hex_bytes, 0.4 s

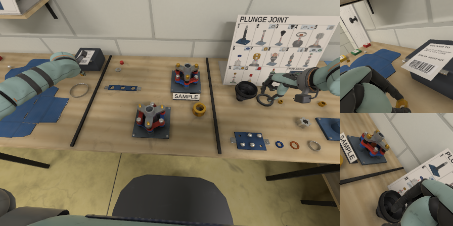R 338 377 301, 0 100 0, -29 0 96, 12, tips 12 22 105, 13 57 105, 6 36 62. L -448 473 521, 10 90 43, 93 7 -36, 6, tips 13 -26 105, 13 -51 106, 5 -37 55. Base. Camera 540, -1 86 52, 100 1 0

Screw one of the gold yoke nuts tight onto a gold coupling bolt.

800800800800800800D9E8008008008008008008008008007A2CFE6B05856C3D88FFF800800800800800800800800800800800800
